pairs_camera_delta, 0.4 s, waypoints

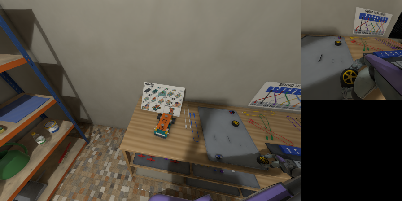R 774 411 761, -36 44 82, 68 -48 55, 51, tips 15 13 122, 24 78 123, 6 79 123, -8 28 65, -17 30 58. Base. Camera 1680, 0 -76 -65

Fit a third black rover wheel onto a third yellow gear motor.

position x=-81 y=-11 z=-68 rotation rx=-8.2 ry=+3.8 rz=-8.7 grip=-15 thumb thumb_x=+1 thumb_y=+27 thumb_z=-7 index index_x=-2 index_y=-15 index_z=-2 middle middle_x=+0 middle_y=-16 middle_z=-4 ring ring_x=-1 ring_y=+0 ring_z=-2 little little_x=+0 little_y=+1 little_z=+0 | base forward=+0 left=+0 turn_left=+0.0
